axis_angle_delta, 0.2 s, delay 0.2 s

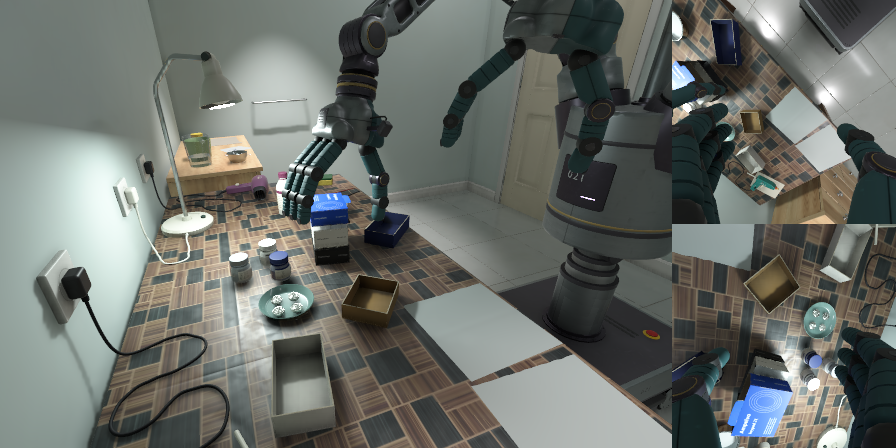R 935 15 172, 24 16 -96, 95 19 26, 188, tips 0 -110 232, 37 107 235, 0 106 235, -37 107 235. L 674 203 324, 13 -14 -98, -69 70 -18, 183, tips 0 107 232, 37 -104 235, 0 -104 235, -37 -104 235. Camera 1160 662 453, -28 -86 -42, -94 33 -4

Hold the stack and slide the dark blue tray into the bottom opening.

right position: -0.3 -5.6 1.6; rotation: 0.07 0.22 -0.97 28.9; gripper: 18.8; thumb: 0.0 0.0 0.0; index: 0.0 -0.1 0.0; middle: 0.0 0.0 0.0; ring: 0.0 0.0 0.0
left position: 1.0 -8.0 -5.3; rotation: 0.15 -0.25 -0.96 24.9; gripper: 18.3; thumb: 0.0 0.0 0.1; index: 0.0 0.0 0.0; middle: 0.0 0.0 0.0; ring: 0.0 0.0 0.0
